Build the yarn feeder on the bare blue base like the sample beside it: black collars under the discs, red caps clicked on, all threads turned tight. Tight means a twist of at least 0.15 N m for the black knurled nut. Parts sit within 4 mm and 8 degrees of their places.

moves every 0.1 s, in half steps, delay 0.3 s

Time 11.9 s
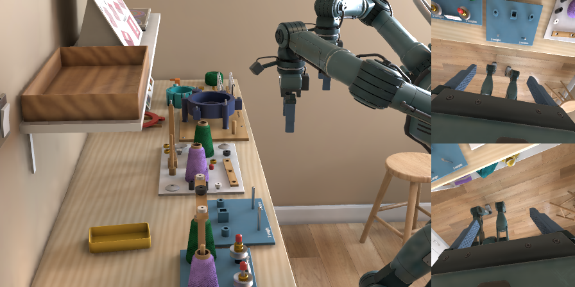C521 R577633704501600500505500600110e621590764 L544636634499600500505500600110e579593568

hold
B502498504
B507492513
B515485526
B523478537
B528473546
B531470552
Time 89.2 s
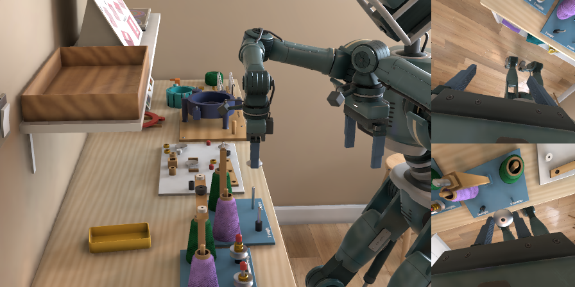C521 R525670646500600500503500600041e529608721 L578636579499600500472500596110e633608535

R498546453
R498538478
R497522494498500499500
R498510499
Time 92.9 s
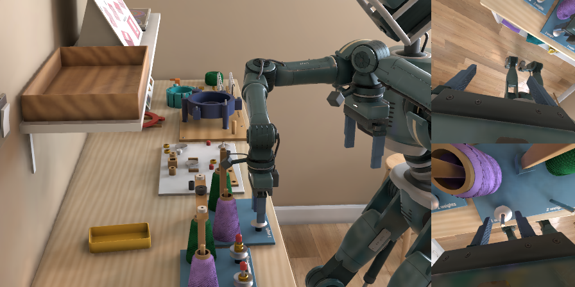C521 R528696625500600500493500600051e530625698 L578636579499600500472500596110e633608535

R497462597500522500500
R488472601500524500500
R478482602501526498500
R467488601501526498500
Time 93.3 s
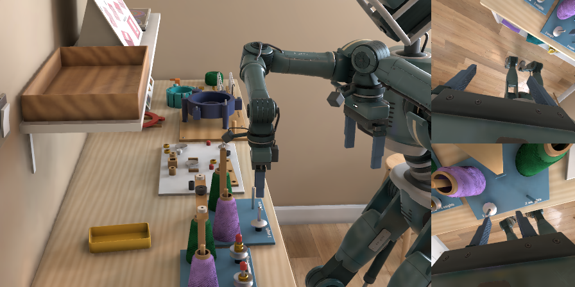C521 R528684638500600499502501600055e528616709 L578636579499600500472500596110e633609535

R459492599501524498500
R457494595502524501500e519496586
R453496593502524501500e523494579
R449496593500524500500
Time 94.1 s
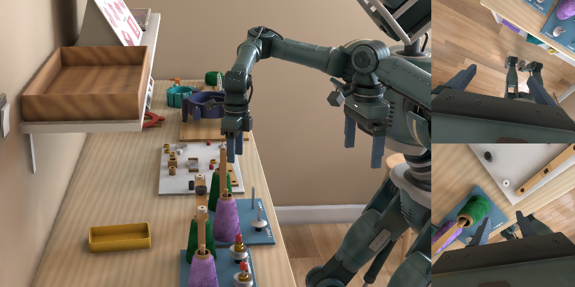C521 R512679679500600499538501592055e534612749 L578636579499600500472500596110e633608535

R446506589500524500500
R445510591500526500500e524506536
R447514592500526500500e518504526
R447520587500524500500
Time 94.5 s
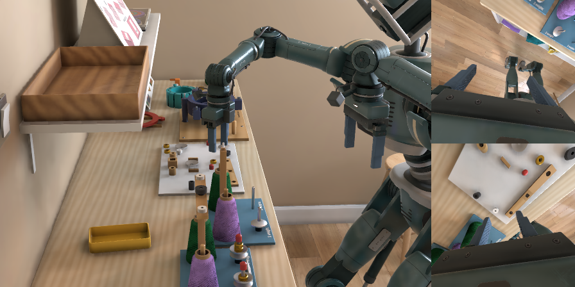C521 R502680696500600500552500585055e539615761 L578636579499600500472500596110e633608535

R449532584500524500500
R451544580502524501500
R462558564502522501500
R472566546500518500500
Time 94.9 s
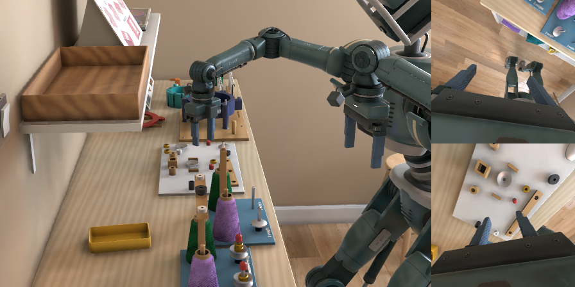C521 R489683718500600499569500573055e544617768 L578636579499600500472500596110e633609535

R483560527500512500500
R492544510
R500524500
R500510500
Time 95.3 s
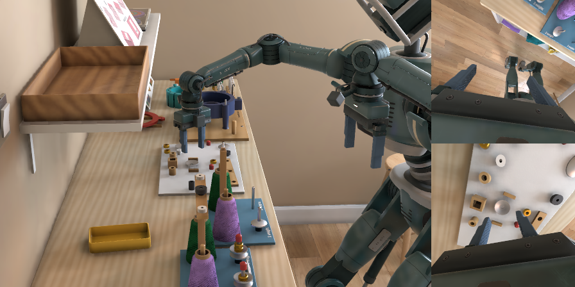C521 R481696731501600499579500561055e544622769 L578636579499600500472500596110e633608535

R500504500
hold
hold
hold
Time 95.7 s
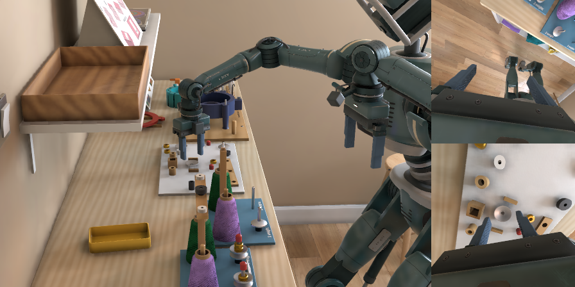C521 R481701731500600500580500560055e543625768 L578636579499600500472500596110e633608535

R500500500
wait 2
R500514500
R499526497
R499528497
R498522499
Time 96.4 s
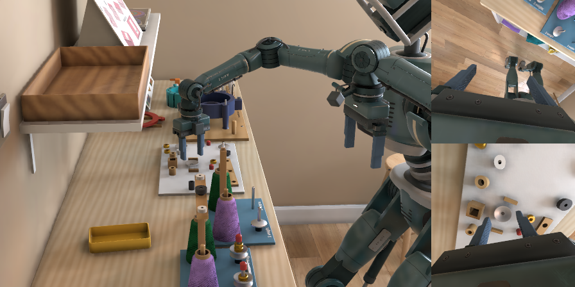C521 R481701731500600500580500560055e543625768 L578636579499600500472500596110e633608535

R500516500
R500508500
hold
hold
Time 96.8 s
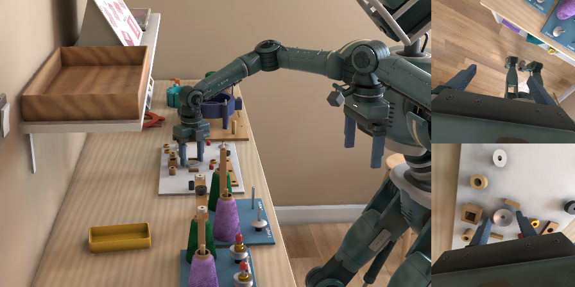C521 R481707731500600500580500560055e542627767 L578636579499600500472500596110e633608535

R500500500500500500478
hold
hold
hold
hold
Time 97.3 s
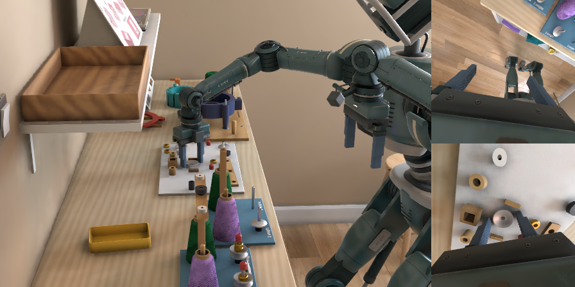C521 R481707731500600500580500560053e542627767 L578636579499600500472500596110e633608535

hold
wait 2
R503476495
R509452487500496500500
R526442462500488500500e504468505
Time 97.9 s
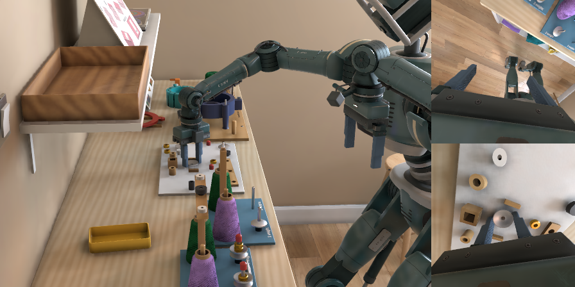C521 R481707731500600500580500560041e542627767 L578636579499600500472500596110e633608535

R543446435500480500500
R554456415500474500500
R556468410500474500500
R557478408501474498500
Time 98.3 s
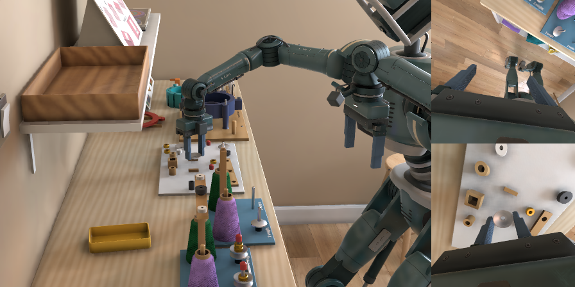C521 R483699727500600500577500564041e543623768 L578636579499600500472500596110e633609535

R558480407501474498500
R559480405500472500500
R558480404498472499500e477482460
R555480405498474499500
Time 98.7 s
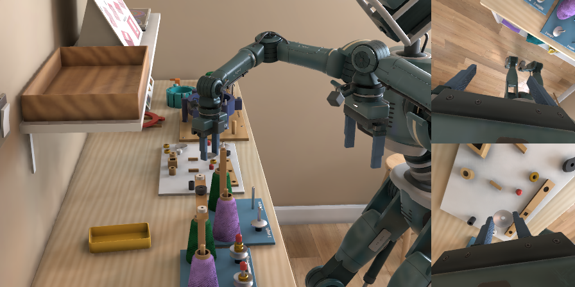C521 R497691706500600500562500579041e542620765 L578636579499600500472500596110e633609535

R555480405500474500500
R553480404500474500500
R550480402500474500500
R546480400500472500500e476484416
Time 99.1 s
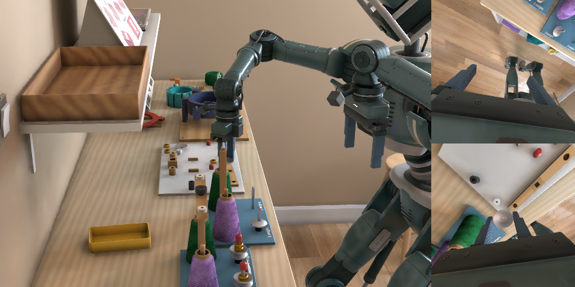C521 R509687685500600500545500589041e536616756 L578636579499600500472500596110e633608535

R543480398498472499500e480484411
R537478395498474499500e485488403
R531478394500474500500e491492401
R522480393500474500500e497494398
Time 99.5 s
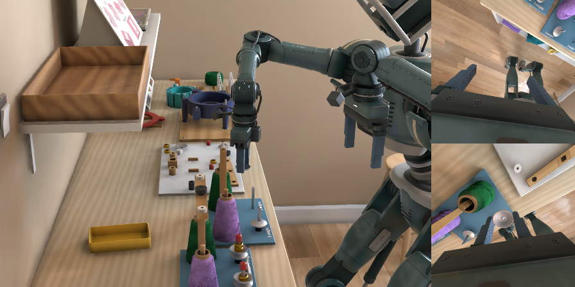C521 R520682664500600500525500597041e530614740 L578636579499600500472500596110e633608535

R516484392500474500500
R513500398498474499500
R512516408498478499500
R505532441499486502500
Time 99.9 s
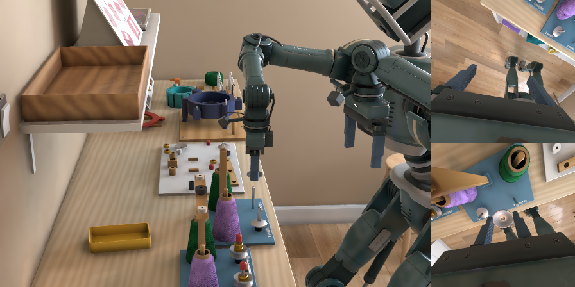C521 R526678641500600501506499600041e528612718 L578636579499600500472500596110e633608535

R501536473
R498526495
R500512500
hold
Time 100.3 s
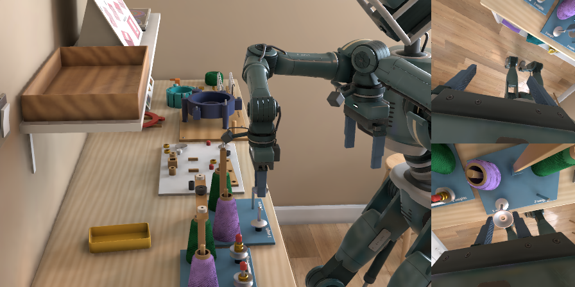C521 R528682625500600501493499600041e530615700 L578636579499600500472500596110e633608535

R499502502
hold
hold
hold
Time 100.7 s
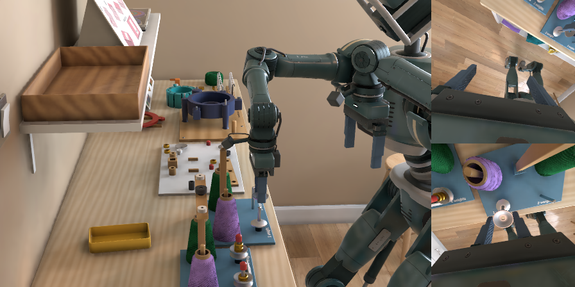C521 R528685625500600500493500600041e531617699 L578636579499600500472500596110e633608535

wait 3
R501510498
R501520498
R500524500
R498522499
R500522500
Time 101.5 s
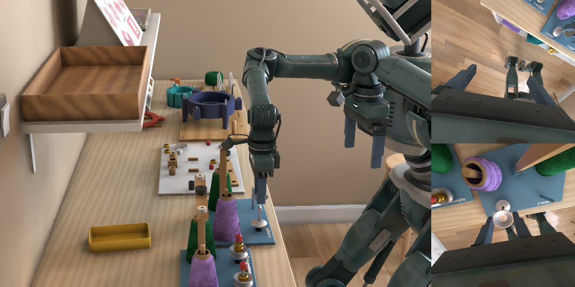C521 R528685625500600500493500600041e530617699 L578636579499600500472500596110e633608535

R500520500
hold
hold
R500500500
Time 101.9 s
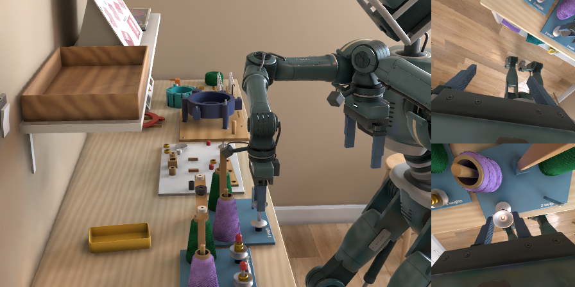C521 R528691625500600500493500600041e530620699 L578636579499600500472500596110e633608535

hold
R500504500
R500518500
R500534500
R500538500
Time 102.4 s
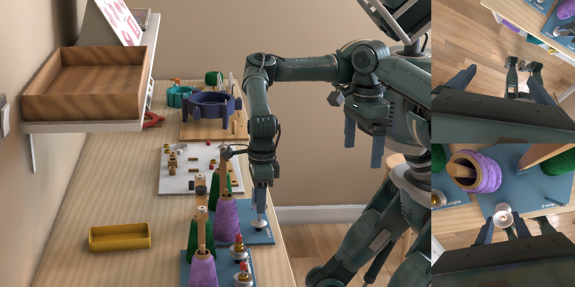C521 R528692625500600500493500600041e530621698 L578636579499600500472500596110e633608535

R500532500
R500518500
R500508500500500500510
hold
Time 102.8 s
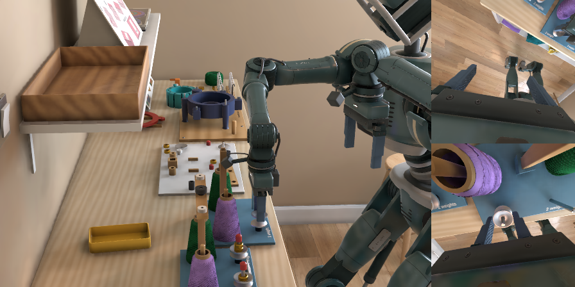C521 R528698625500600500493500600041e530624698 L578636579499600500472500596110e633608535

hold
hold
R500496500
R500478500
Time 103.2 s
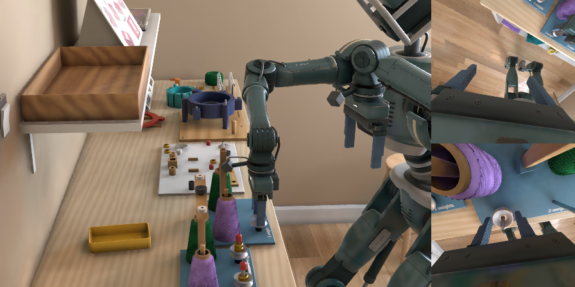C521 R528700625500600500493500600050e530625698 L578636579499600500472500596110e633608535

R499454502
R497428514500502500500
R496412532500504500500
R491410550500506500500
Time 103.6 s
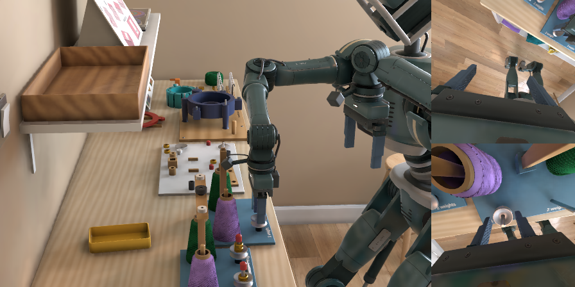C521 R528698625500600500493500600051e530624698 L578636579499600500472500596110e633608535

R488418564500508500480e496448566
R480428573501510498500e499454577
R470440579501510498500
R456460583500510500500
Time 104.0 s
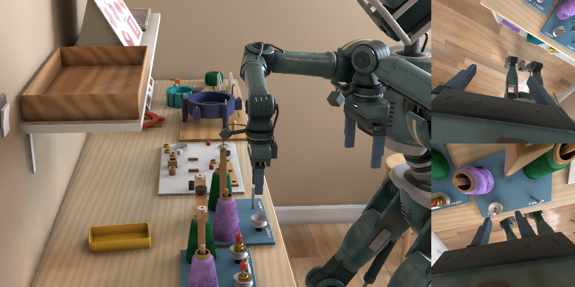C521 R526679633500600500496500600051e529615706 L578636579499600500472500596110e633608535

R444478585500510500500
R436496583501510498500
R429508579501510498500
R426520576500508500500
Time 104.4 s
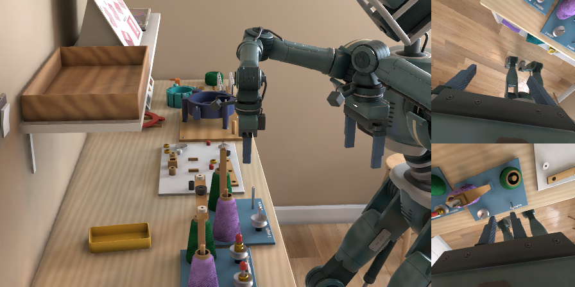C521 R519668650500600499504501600031e529608723 L578636579499600500472500596110e633608535

R426526571502508501500
R426534569502510501500e505516532
R429542566500510500500e503520527
R434552562500510500500e501524519
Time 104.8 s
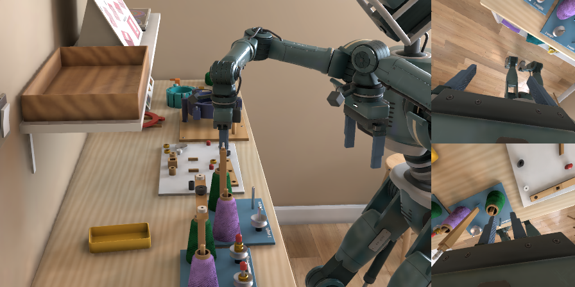C521 R503670667500600499510501599031e530611736 L578636579499600500472500596110e633608535

R439562557500510500500
R451572544502508501500
R465576531502506501500
R482566515499504502500
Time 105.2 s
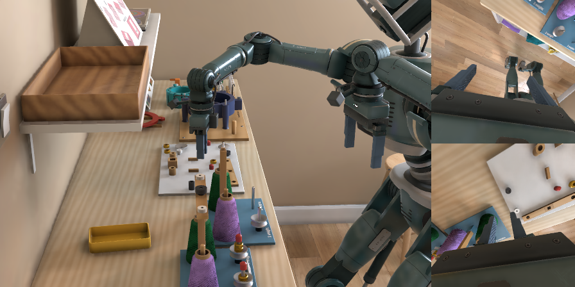C521 R489680680501600500518500598031e531615742 L578636579499600500472500596110e633608535

R492546507
R499524502
R500510500
R501504498
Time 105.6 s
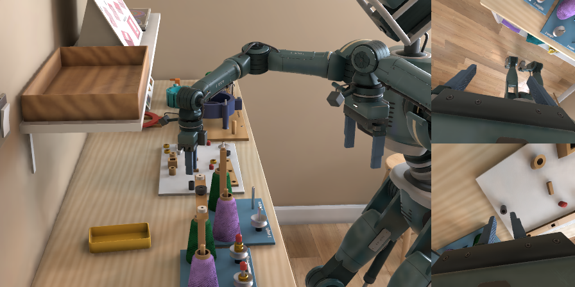C521 R482695686500600500522500598031e530623742 L578636579499600500472500596110e633608535

hold
hold
hold
hold
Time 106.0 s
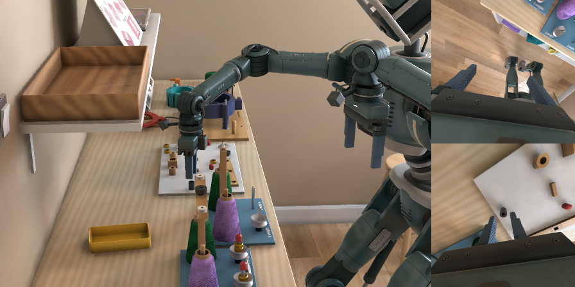C521 R482697686500600499522501598031e530624742 L578636579499600500472500596110e633608535

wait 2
R499520502
R499542502
R502548501
R500536500
R500520500
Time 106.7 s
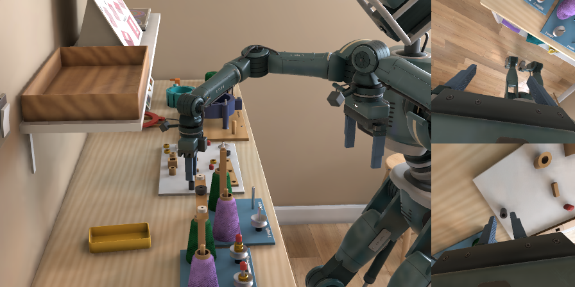C521 R482700686500600499522501598031e530625742 L578636579499600500472500596110e633608535

hold
hold
R500500500500500500479
hold
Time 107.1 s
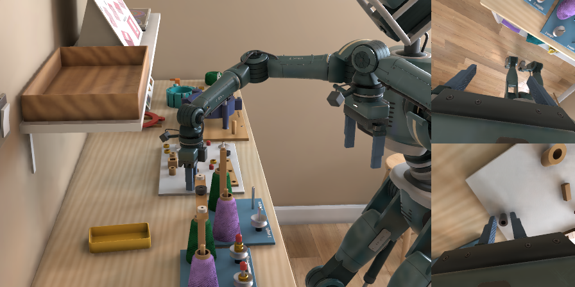C521 R482706686500600499522501598031e530629741 L578636579499600500472500596110e633608535

hold
hold
hold
hold
hold
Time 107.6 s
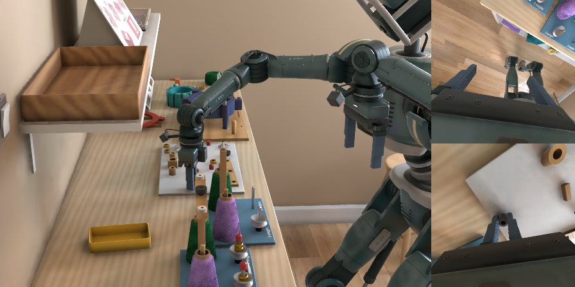C521 R482706686500600499522501598018e530629741 L578636579499600500472500596110e633608535

hold
R505478498
R515454494500498500500
R539438483500492500500
R567440470501488498500
R586450461503484499500
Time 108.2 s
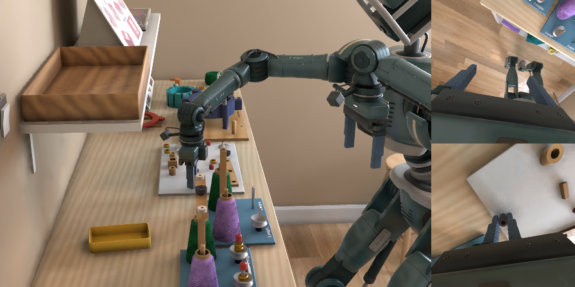C521 R483703686500600499522501598017e530628741 L578636579499600500472500596110e633608535

R593462455500484500500e503472504
R595470452500484500500e500476496
R593472448501484498500e497478485
R588468439499482497500e493480471
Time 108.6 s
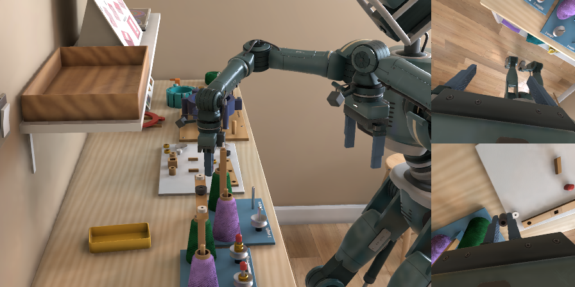C521 R495693681500600500514500599017e531622745 L578636579499600500472500596110e633608535

R578464433498484499500e491478454
R562466429500486500500
R545476431500488500500
R525498450500492500500
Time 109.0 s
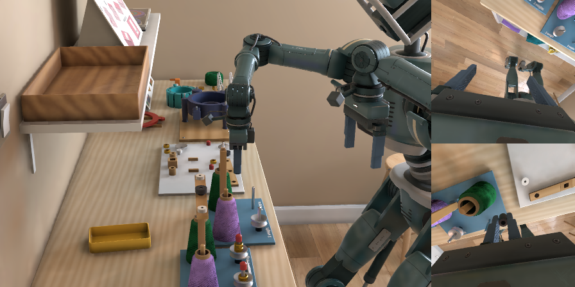C521 R517685667500600500500500600017e531617742 L578636579499600500472500596110e633608535

R512518475
R505520491
R501510498498500499500
R500504500
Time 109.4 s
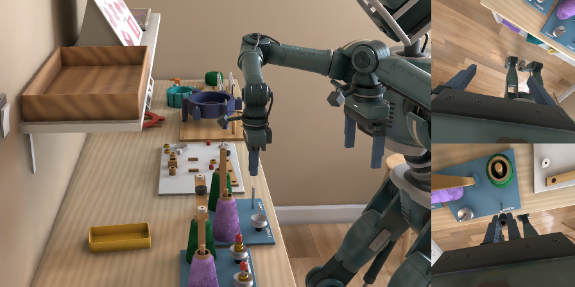C521 R525681656500600500493500600017e529614730 L578636579499600500472500596110e633609535

hold
hold
hold
hold
hold
